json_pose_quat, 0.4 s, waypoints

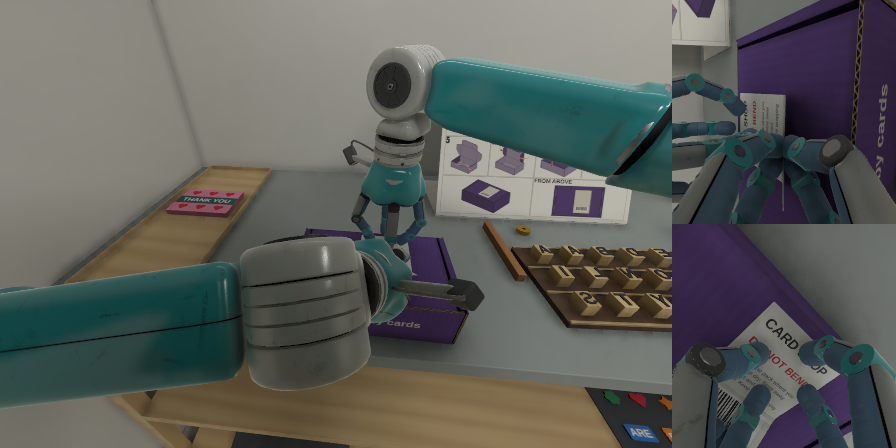R 491 -55 893, 1 0 -100, -5 -100 0, 31, tips 0 -23 124, 23 0 123, 0 22 123, -23 0 123. L 414 -49 893, 72 -36 -60, -66 -64 -40, 0, tips 0 6 122, 6 0 123, 0 -6 123, -5 0 123. Base. Head 3 35. Camera 164 5 1145, 82 4 -58, 5 -100 0
{"right": {"position": [0.491, -0.055, 0.893], "rotation": [0.001, 1.000, -0.026, 0.003], "gripper": 0.031, "thumb": [0.000, -0.023, 0.124], "index": [0.023, 0.000, 0.123], "middle": [0.000, 0.022, 0.123], "ring": [-0.023, 0.000, 0.123]}, "left": {"position": [0.414, -0.049, 0.893], "rotation": [0.012, -0.787, 0.423, -0.448], "gripper": 0.000, "thumb": [0.000, 0.006, 0.122], "index": [0.006, 0.000, 0.123], "middle": [0.000, -0.006, 0.123], "ring": [-0.005, 0.000, 0.123]}, "base": [0.000, 0.000, 0.000], "head": [0.054, 0.613]}

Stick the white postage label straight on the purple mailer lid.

{"right": {"position": [0.491, -0.055, 0.878], "rotation": [0.001, 1.000, -0.026, 0.004], "gripper": 0.032, "index": [0.023, 0.000, 0.124], "middle": [0.000, 0.023, 0.123]}, "left": {"position": [0.413, -0.049, 0.893], "thumb": [0.000, -0.017, 0.104], "index": [-0.023, 0.001, 0.100], "middle": [0.000, 0.019, 0.104], "ring": [0.027, 0.001, 0.092]}, "base": [0.000, 0.000, 0.001], "head": [0.055, 0.614]}
